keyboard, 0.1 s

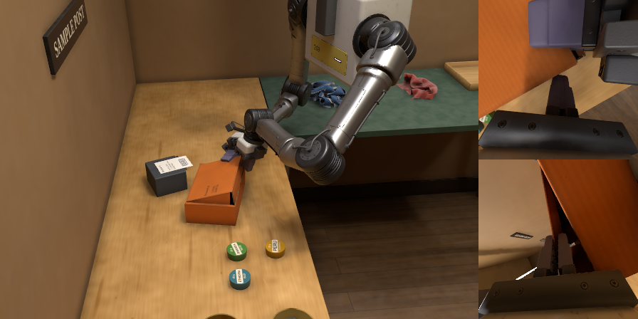R -59 882 1461, -60 20 -77, 33 94 -1, 6. L 5 878 1424, -22 97 5, 77 14 62, 0. Base. Camera 985, -1 51 86, 100 2 0

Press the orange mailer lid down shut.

R> x6 L> a9 r15 s2 i1 e2 j1
